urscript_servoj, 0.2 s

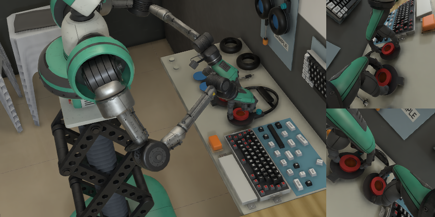R joints 16 27 -23 110 20 -74 19, 491 -156 34, 0 1 -100, 98 20 0, 63, tips 15 7 125, 24 85 126, 7 86 126, -10 40 59, -22 41 54. L joints 68 28 -88 93 54 -47 22, 483 -40 32, 0 1 -100, -64 77 0, 52, tips 15 -12 124, 24 -80 126, 6 -80 125, -10 -43 56, -22 -42 51. Torso joints 327. Base. Camera -58 -1369 1249, 16 73 -66, 95 -29 -9
servoj([0.2752, 0.4674, -0.4056, 1.9182, 0.3422, -1.2884, 0.3351]) # right
rq_move(87) # right
set_thumb([0.015, 0.007, 0.125]) # right
set_index([0.024, 0.085, 0.126]) # right
set_middle([0.007, 0.086, 0.126]) # right
set_ring([-0.010, 0.040, 0.059]) # right
set_little([-0.022, 0.041, 0.054]) # right
servoj([1.1948, 0.4918, -1.5419, 1.6219, 0.9498, -0.8131, 0.3897]) # left
rq_move(116) # left
set_thumb([0.015, -0.012, 0.124]) # left
set_index([0.024, -0.080, 0.126]) # left
set_middle([0.006, -0.080, 0.125]) # left
set_ring([-0.010, -0.043, 0.056]) # left
set_little([-0.022, -0.042, 0.051]) # left
set_torso([0.327])
set_base([0.000, 0.000, 0.0000])

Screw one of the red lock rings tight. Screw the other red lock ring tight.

servoj([0.3723, 0.5979, -0.4289, 1.8013, 0.8317, -1.1763, -0.2173]) # right
rq_move(86) # right
set_index([0.024, 0.086, 0.126]) # right
set_ring([-0.010, 0.041, 0.062]) # right
set_little([-0.021, 0.039, 0.058]) # right
servoj([1.1950, 0.4917, -1.5418, 1.6216, 0.9514, -0.8132, 0.3886]) # left
rq_move(156) # left
set_thumb([0.016, -0.020, 0.124]) # left
set_index([0.023, -0.074, 0.125]) # left
set_middle([0.006, -0.074, 0.125]) # left
set_ring([-0.010, -0.044, 0.056]) # left
set_little([-0.021, -0.041, 0.052]) # left
set_base([0.000, 0.000, -0.0002])
